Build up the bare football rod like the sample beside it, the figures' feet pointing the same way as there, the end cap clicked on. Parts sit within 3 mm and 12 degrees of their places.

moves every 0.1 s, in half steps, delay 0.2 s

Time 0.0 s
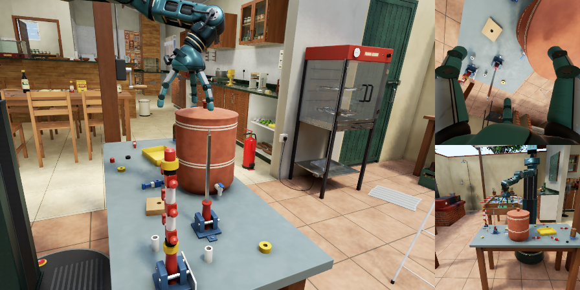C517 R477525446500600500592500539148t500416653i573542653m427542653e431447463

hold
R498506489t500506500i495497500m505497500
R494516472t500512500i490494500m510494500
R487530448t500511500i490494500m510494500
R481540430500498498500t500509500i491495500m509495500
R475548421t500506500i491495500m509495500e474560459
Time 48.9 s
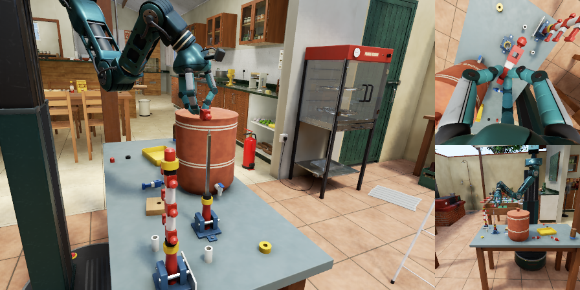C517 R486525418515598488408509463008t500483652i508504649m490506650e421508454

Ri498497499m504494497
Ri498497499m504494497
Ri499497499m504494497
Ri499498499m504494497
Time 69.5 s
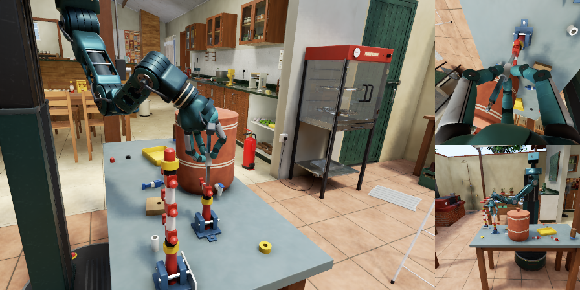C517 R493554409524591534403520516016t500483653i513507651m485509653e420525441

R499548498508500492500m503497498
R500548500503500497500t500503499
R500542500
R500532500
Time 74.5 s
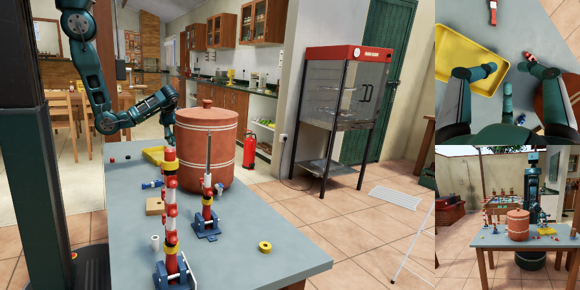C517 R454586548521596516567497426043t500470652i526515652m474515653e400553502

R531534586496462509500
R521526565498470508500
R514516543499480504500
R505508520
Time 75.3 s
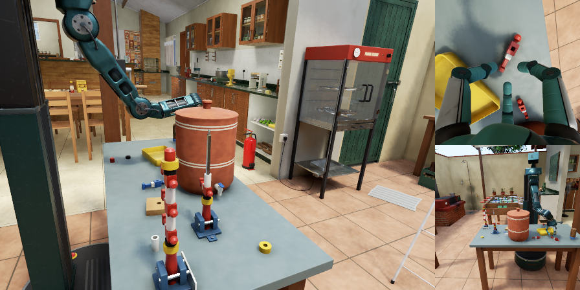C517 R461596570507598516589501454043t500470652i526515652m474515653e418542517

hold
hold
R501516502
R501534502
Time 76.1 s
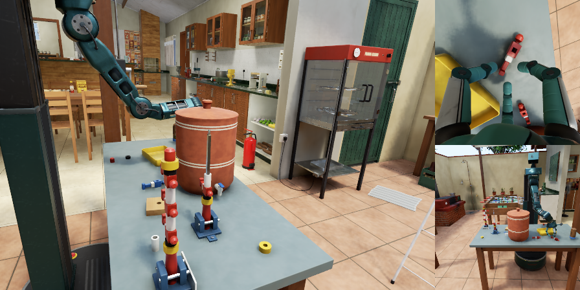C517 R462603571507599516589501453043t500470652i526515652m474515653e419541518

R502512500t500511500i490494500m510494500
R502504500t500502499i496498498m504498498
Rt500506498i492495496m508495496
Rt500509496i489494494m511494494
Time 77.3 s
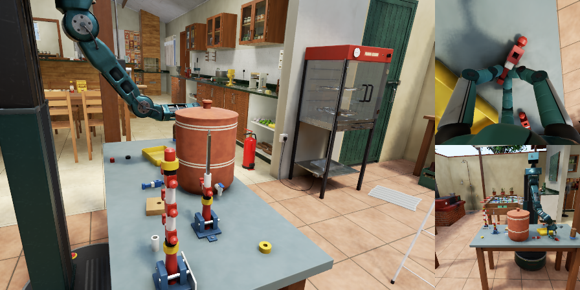C517 R462607572507598516588501453008t500482652i508505649m490506650e419541518

R505414487500514498500
R518400486502528500500
R530394487502540500500
R538392487502548500500
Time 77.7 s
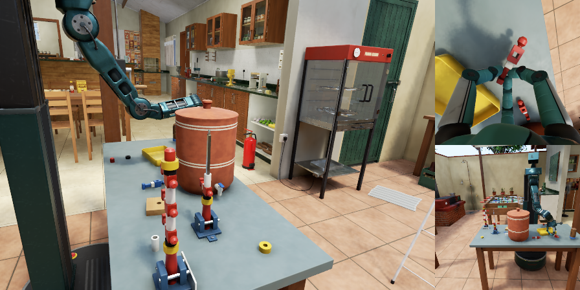C517 R463593570509598516585500448008t500482652i508504649m491505650e417543516

R539392485502550499500
R540394481502550499500
R541396475504552499500
R544402463504554499500
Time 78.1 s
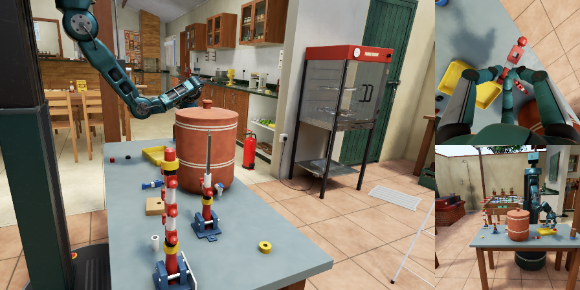C517 R470570567515598513563501422008t500482652i508504649m491505650e421541516

R547410450504556499500t500510495i497497498m506495497
R550420438504556501500i497497498m506495497
R552428428506556501500i497497498m506495497
R552436420506556501500i497497498m506495496
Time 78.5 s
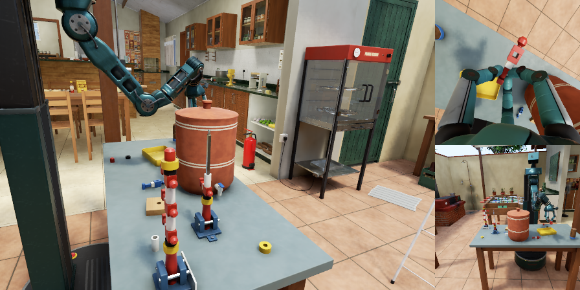C517 R481549556520597509524504403008t500483652i508504649m490506650e428536514

R552446414504556501500i497497498m506495496
R551454409504554501500i497497498m506495496
R552460406504552499500i497497498m506495496
R550464403504550499500i497497498m506495496
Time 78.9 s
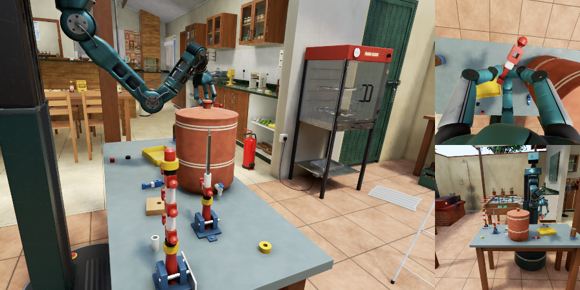C517 R491538541522597505490508401008t500482652i508504649m491505650e435532507

R549468401502550499500i498497498m505495496
R546472398502548500500i498497498m505495496
R540476396502546500500i498497498m505495496
R534478393502544499500i498497499m505495497
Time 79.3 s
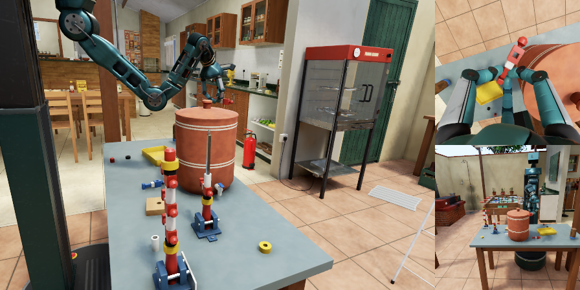C517 R502530518523597500452511413008t500483652i508504648m490505650e441529499

R527480391502540499500i498497498m505495497
R519480387502538499500i498497498m505494497
R511484387500536498500i498497499m505494497
R503488387500532498500i498497499m505494497
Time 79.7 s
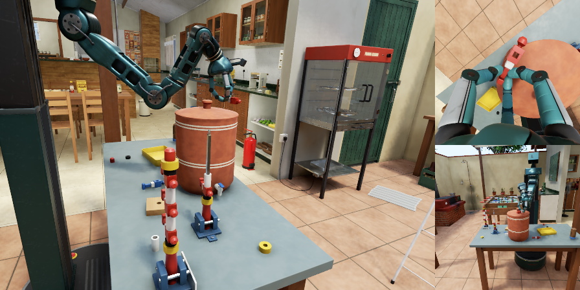C517 R508526499522597496431513429008t500483652i508505648m490506650e444525488

R495490387500528500500i498497498m505494496
R484492387500524500500i498497498m505494496
R476496387500520502500i498497498m505494496
R467500389500514502500i498497499m505494497
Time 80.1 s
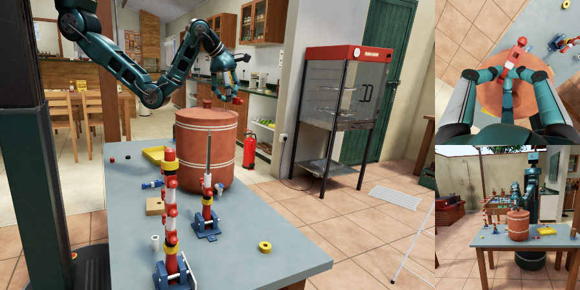C517 R508524475521597492417514446008t500483652i508505649m490505650e443524476

R461502392500512502500i498497498m505494497
R456504393498510501500i498496498m505494497
R453504396497508503500i498496498m505494496
R451504395499506504500i498497498m505494496
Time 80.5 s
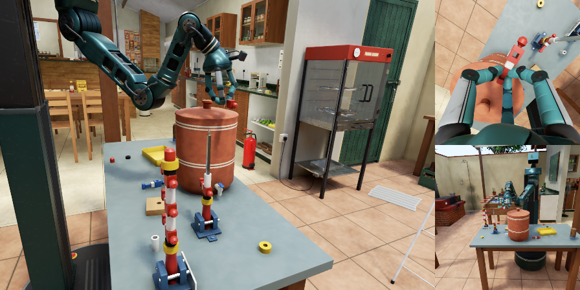C517 R500524449519598490411513456008t500483652i508505648m490506650e439524464

R453504398499506504500i498496498m505494496
R456506403499506504500i498496499m505494497
R460504412498506501500i498496499m505494497
R469502433498506501500i498496499m505494497
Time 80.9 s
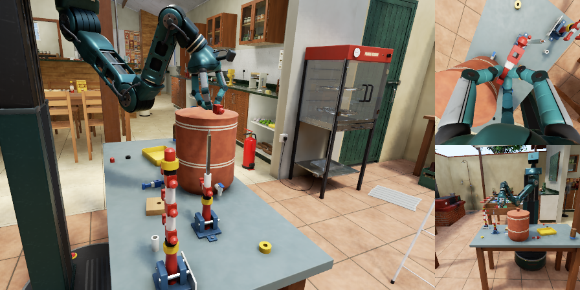C517 R491525431516598488409510459008t500483652i508505648m491505650e433523452

R480500456i498496498m505494496
R492500482i498496498m505494496
Ri498496498m505493496
Ri499496498m504494497
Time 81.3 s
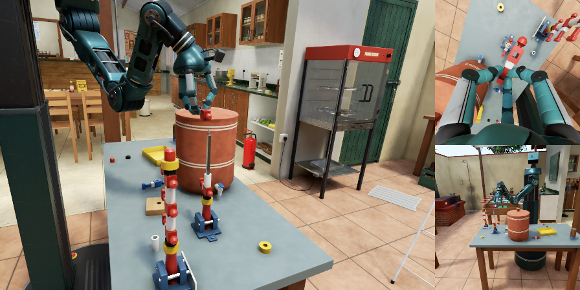C517 R485526418515598487408509462008t500483652i508504649m491505650e429522446

R500500500i499496498m504494497
Ri499496498m504494497
Ri499496499m504494497
Ri499496499m504494497
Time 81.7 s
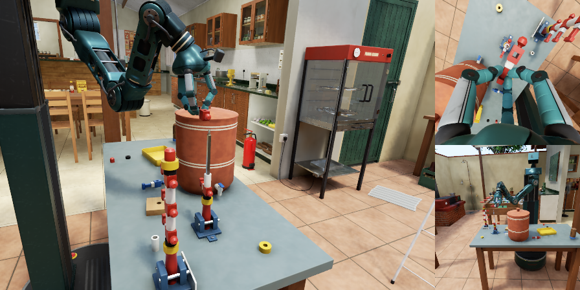C517 R485526418515598487408509462008t500483652i508505649m490505650e429522446

Rt500511495i499496499m504493497
Ri499496499m504493497
Ri499496499m504493497
R501502502t500510495i499496498m504493496
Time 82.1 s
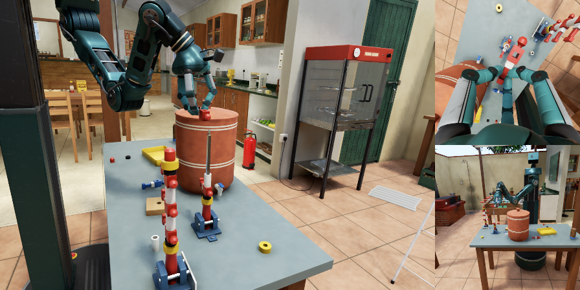C517 R485526418515598487408509462008t500483652i508505649m490506650e429522446

R511510507501498496500i499496498m504493496
R520522511499496494500i499496499m504493497
R518532511i499496499m504493497
R509536504i499496499m504493497
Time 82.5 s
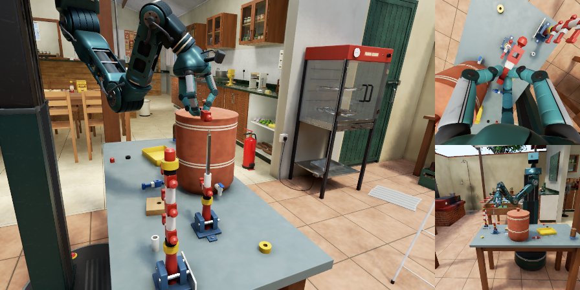C517 R487528419517598487409511461008t500483652i508505649m490506650e429524448

R502534500i499496499m504493497
R498528500i499496499m504493497
R498522500i499496499m504493497
R500520500i499496498m504493497
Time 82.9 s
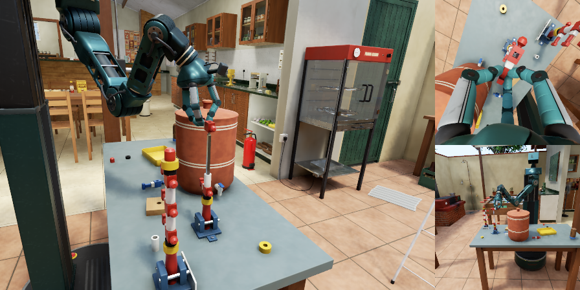C517 R489535420518598487409511460008t500483652i508505649m490506650e427527450

R500524500i499496498m504493497
R500530502500500502500i499496498m504493497
R500548502i499496499m504493497
R502566500499500504500i499496499m504493497
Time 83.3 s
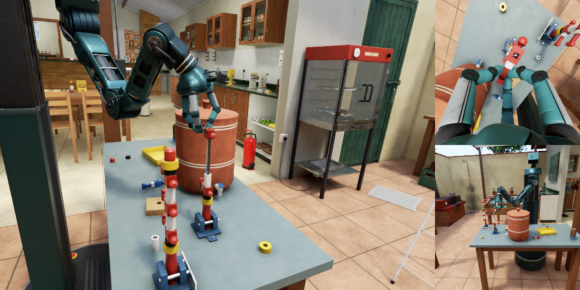C517 R488540420518598487409511460008t500483652i508505649m490506650e425530452

R500580500499500506500i499496499m504493497
R500578502497500505500i499496499m504493497
R500568502i499496499m504493497
R500550500i499496499m504493497
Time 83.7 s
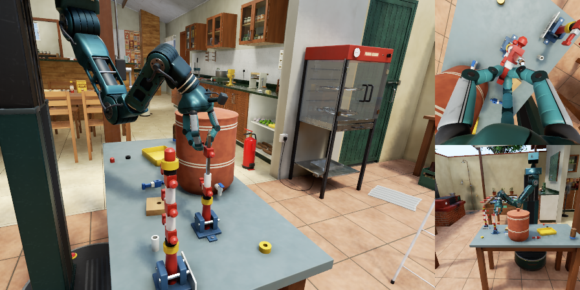C517 R488557420514598485408507460008t500483652i508505649m490506650e421535456

R500534500i499496499m504493497
R500520500t500508496i500497499m503495497
R500510502t500503499i500499500m501498499
Rt500499500i501500500m499500500
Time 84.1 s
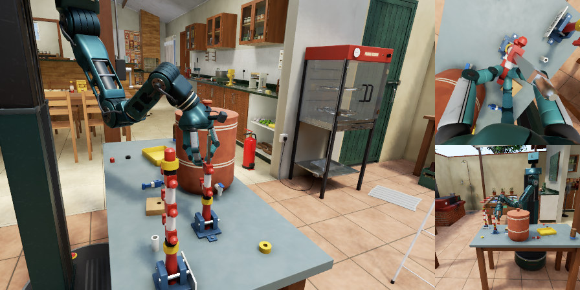C517 R488563420514598485408507460008t500482652i508505649m490506650e419538458

R500500500t500499500i501501500m499501500
Rt500499499i502501500m498501500
Rt500498499i503502500m498501500
Rt500495500i508505502m492504501
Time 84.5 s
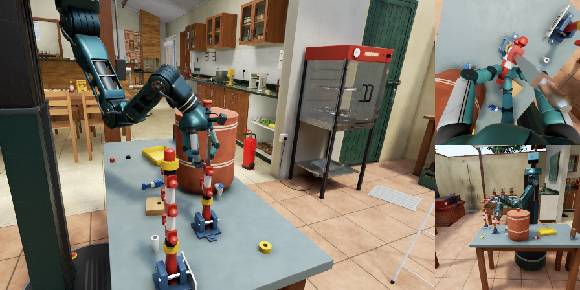C517 R488563420514598485408507460011t500480652i508505649m489506650e419538459

Rt500494500i511506502m492505501
Rt500497501i509505503m493504502
Ri506503502m495503501
hold
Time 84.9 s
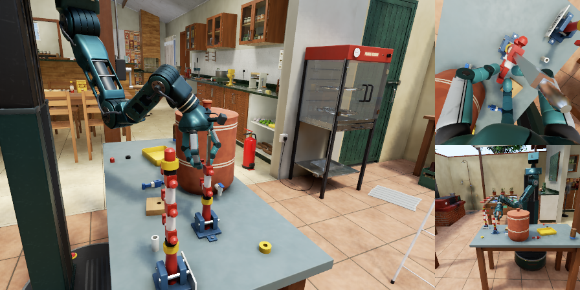C517 R488563420514598485408507460029t500475652i519511651m481511652e419538459

hold
R496480507t500499500i503501501m498501501
R492460515
R494454517i502501500
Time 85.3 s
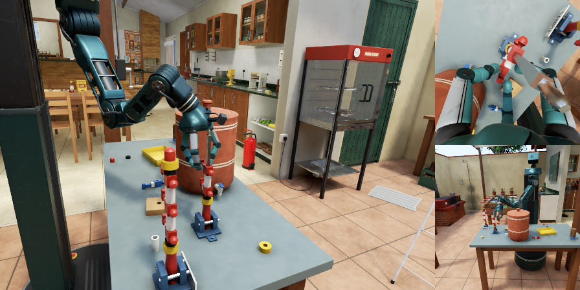C517 R488562420514598485408507460032t500475653i521512652m479512652e419538459

R494466515500498500500
R496480507
hold
hold
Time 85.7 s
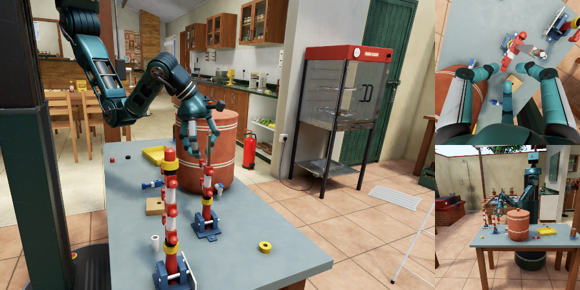C517 R487555423514598485409507460035t500474653i523513652m478513653e420537458

hold
hold
R500490502e500488502
R500474502e500472502
R500456500e502458500
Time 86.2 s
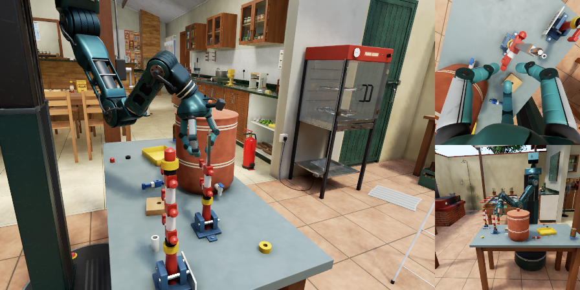C517 R487554423514598485409507460035t500474653i523513652m478513653e420536458

R500450500e502454499
R500450500e502454499
R500460500e500458502
R500476500e497470503
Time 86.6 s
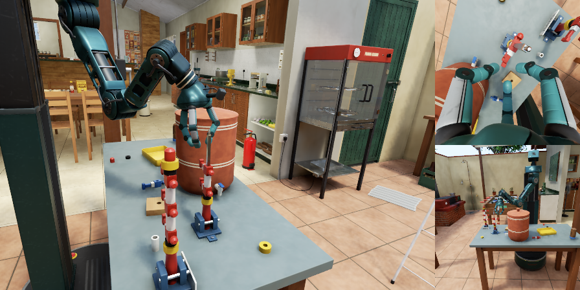C517 R487546423514598485409507460035t500474653i523513652m478513653e421527458

hold
hold
hold
hold
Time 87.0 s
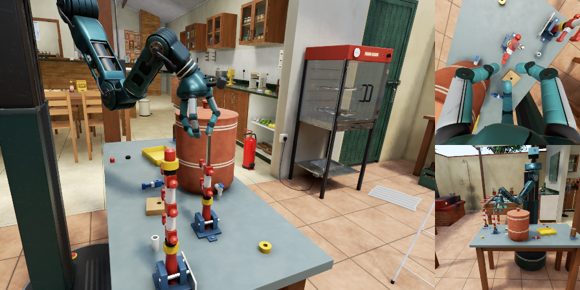C517 R487541423514598485409507460035t500474653i523513652m478513653e420523458

R499502498i499500500
R490518489500504498500
R479538478501508496500
R463562464504514491500
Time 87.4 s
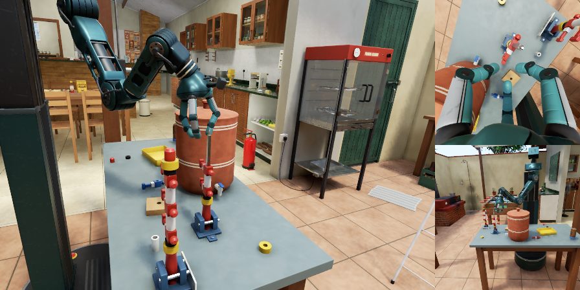C517 R486543422514598485408508460035t500474653i522513652m478513653e419524458

R454576452508520485500
R449584446509526480500
R448586444512530476500
R448588444514532477500
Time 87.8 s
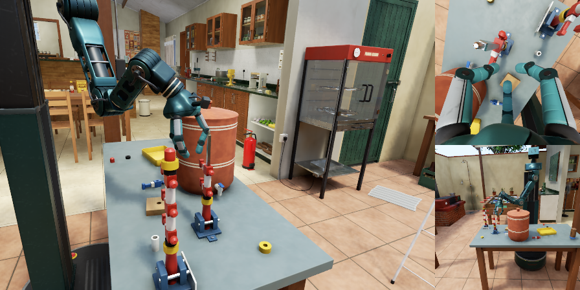C517 R477559412524596488405520476035t500474653i522513652m478513653e408531460

R448588442514532477500
R450588443514532477500
R450588443515528479500
R456580442512520484500
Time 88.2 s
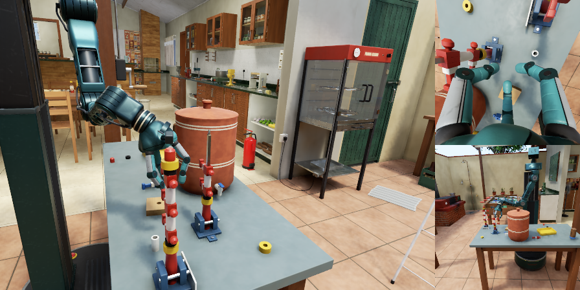C517 R468575402535593491407535498035t500474653i522513652m478513653e397535462

R464572446510514492500
R476552457505508497500
R484534471502502499500
R493516486
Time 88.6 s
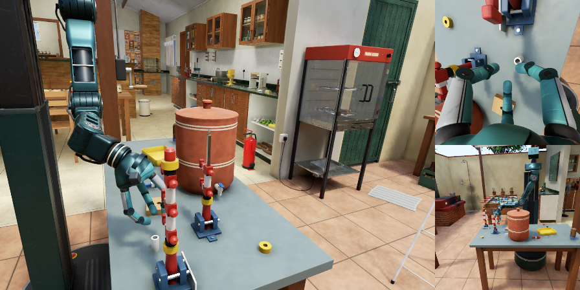C517 R461590391542591494410542511035t500474653i522513652m478513653e395532456

hold
hold
hold
hold
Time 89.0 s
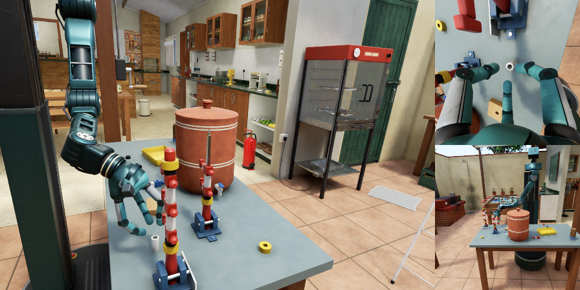C517 R460592389542591495410542511035t500474653i522513652m478513653e395531453

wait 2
R508516502
R514532501
R519540498
R519538496t500503500i498499500m503498500
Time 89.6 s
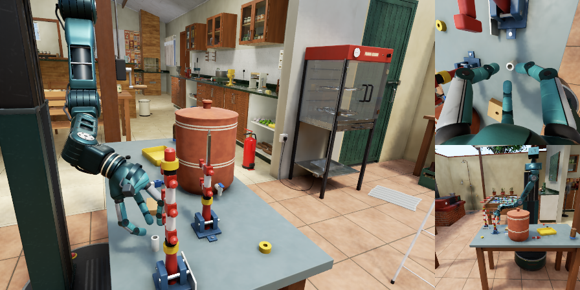C517 R461594389542591495410542511035t500474653i522513652m478513653e396530452

R517532498t500506500i496498500m505497500
R511522498
R504510499t500506500i496498500m505497500
Ri496498500
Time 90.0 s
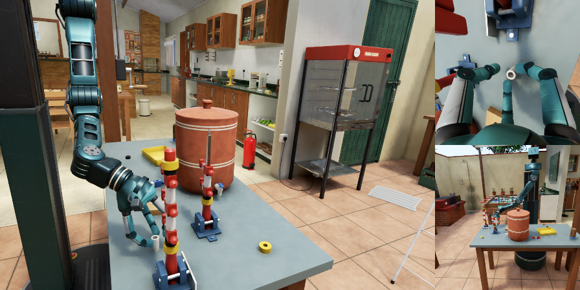C517 R464601389542591495410542511028t500478653i520511652m481511653e400526447

Rt500502499i498499499m503498498
Rt500505497i494496497m507496496
Rt500501500i497499500m501499500
hold
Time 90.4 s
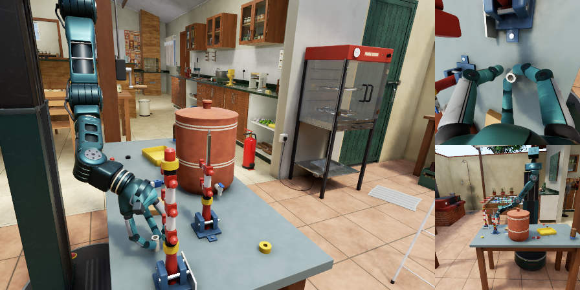C517 R465602389542591495410542511020t500483652i517510652m485509652e400526446

hold
Ri497498500
Rm502499499
R500498500m503498499
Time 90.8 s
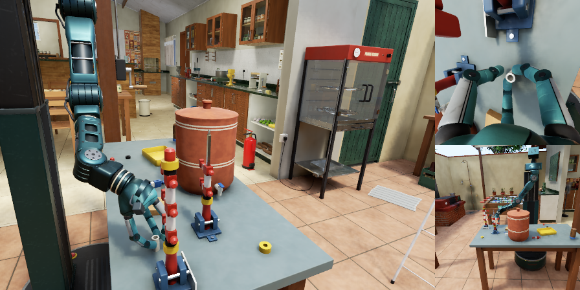C517 R465602389542591495410542511019t500483652i516509653m484509653e400526446

R494486501502500500500
R487470503i497498499
R481444504i497498498
R478424507500498502500m503498498
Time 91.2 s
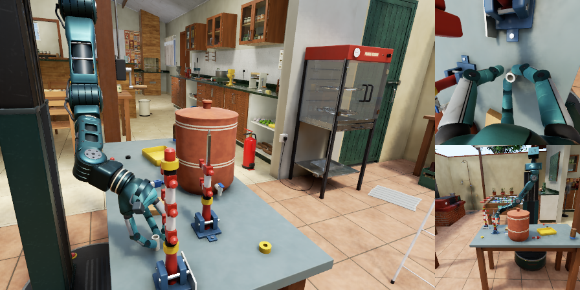C517 R464600389542591495410542511018t500483652i515509654m484509653e398528449

R489404510500494502500m504498498
R505396512500490502500
R521392515500486502500i497498498
R530394520500482502500m504498498
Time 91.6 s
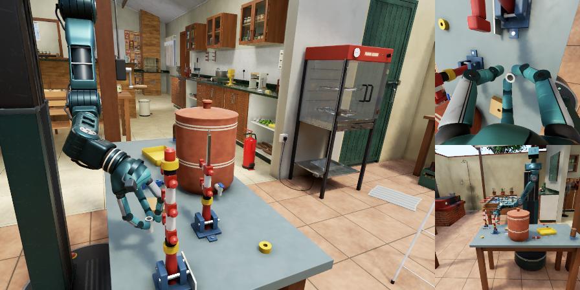C517 R461584390541591496409541509018t500483652i515509653m484509653e395532455

R537398525501476502500
R544400531501470502500m504497498
R549404535501466502500
R553408538501464502500i496498498
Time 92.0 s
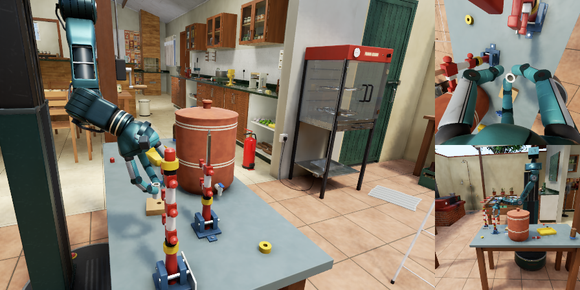C517 R467563395540592502408540496018t500483652i515509653m485509653e400529451

R556412540502464500500m505497498
R557412543502462499500
R557414543502462499500
R558414541500462498500
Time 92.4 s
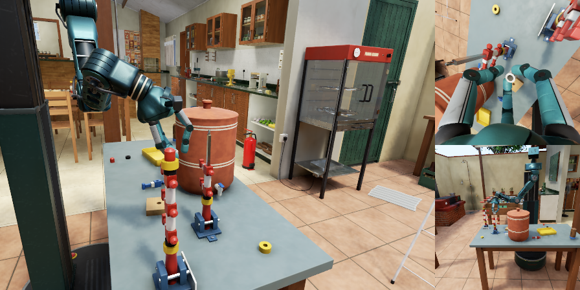C517 R478544403537592512412539473018t500483652i515509652m485509653e410520443

R552422539501464496500
R547428534503468497500
R535446525503476497500i495497498
R523464516500484498500
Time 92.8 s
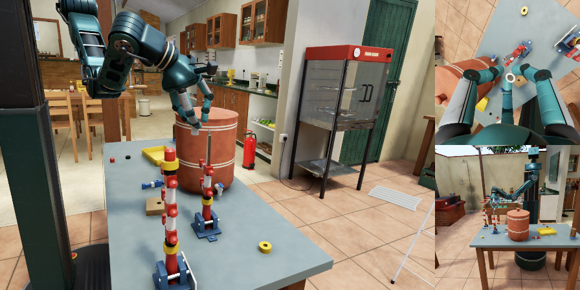C517 R489527412534592522422540451018t500483652i515509652m485509653e421508438

R510484509
hold
hold
hold
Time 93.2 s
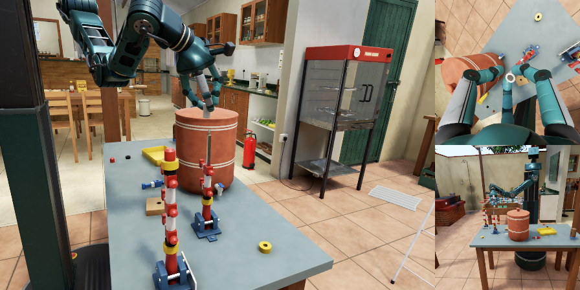C517 R493520415533591525428541444018t500483652i515509652m485509653e424504437

Rm505497498
Ri495497498
hold
Rm506497497
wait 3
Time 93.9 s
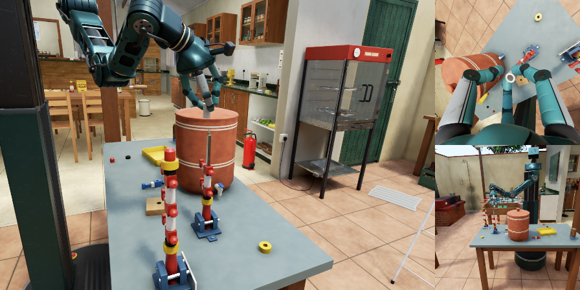C517 R493520415533591525428541444018t500483652i515509653m485509652e424504437

R507512489502500499500i494497498
R513524481
R511534482
R504538491
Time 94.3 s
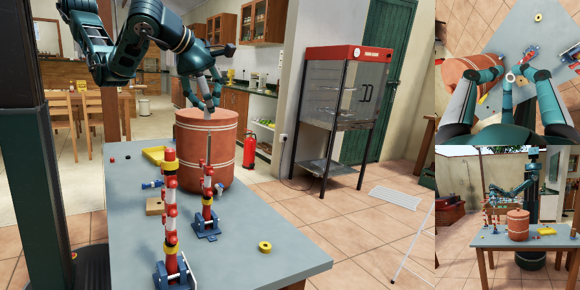C517 R495523413533591527428542445018t500483652i515509653m485509652e424503436

R500536500
R500528502i494496497
R500522502
R500520500
